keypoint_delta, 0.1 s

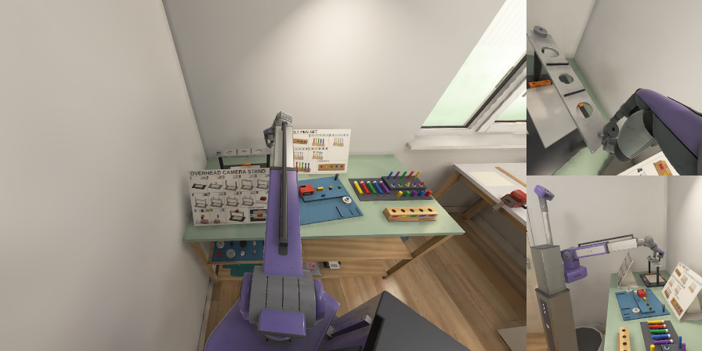R 32 597 898, 0 100 0, -48 0 88, 7, tips 15 27 121, 15 64 122, 7 32 70, -8 28 65, -17 31 56. Base. Head -49 44. Camera 1668, 0 69 72, 100 0 0

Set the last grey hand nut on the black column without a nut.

R499506499497500507503500495t501512497i501489498m500500500r500500499l501500501 B500500500
